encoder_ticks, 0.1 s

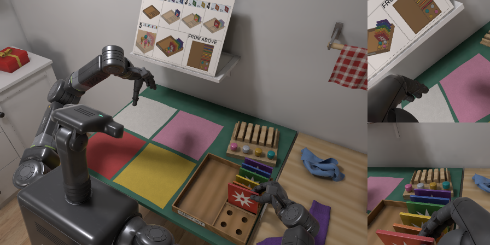R joints 74 106 -63 113 138 -44 5, 422 -377 136, 2 69 -72, 100 -1 2, 2, tips 15 38 124, 23 55 125, 7 55 125, -10 42 56, -22 41 51. L joints 117 29 -57 98 73 -113 60, 514 116 313, 0 0 -100, -100 0 0, 96, tips 15 12 123, 21 -106 124, 4 -106 125, -13 -107 122, -28 -104 102. Torso joints 152. Base. Camera -153 -475 956, 63 40 -67, 51 -86 -3
2885,3255,1333,3328,3616,1551,2101,2,15,38,124,23,55,125,7,55,125,-10,42,56,-22,41,51,3382,2377,1396,3168,2876,760,2736,96,15,12,123,21,-106,124,4,-106,125,-13,-107,122,-28,-104,102,152,0,0,2048

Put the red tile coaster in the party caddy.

2889,3254,1318,3328,3632,1559,2089,0,16,54,119,22,48,123,6,48,122,-10,42,56,-21,41,52,3381,2377,1396,3168,2876,760,2736,96,15,12,123,21,-106,124,4,-106,125,-13,-107,122,-28,-104,102,152,0,0,2048
